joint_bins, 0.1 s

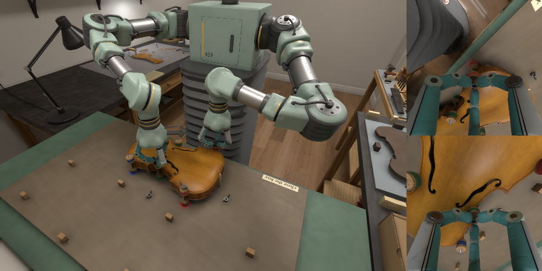R joints 96 11 -115 87 -105 79 -132, 511 -22 916, 0 0 -100, 100 4 0, 14, tips 0 -13 134, 11 7 133, -17 10 133. L joints 68 33 -82 132 -150 123 129, 343 113 916, 0 0 -100, 27 96 0, 15, tips 0 13 133, 12 -7 133, -17 -10 133. Torso joints 412. Base. Camera 850 332 1392, -69 -37 -62, -47 88 0

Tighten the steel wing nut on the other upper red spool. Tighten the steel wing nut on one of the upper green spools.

126 129 131 128 124 132 171 0 128 132 125 122 125 123 134 125 123 135 128 119 128 135 117 93 0 128 124 124 122 131 122 134 131 123 128 128 128 128
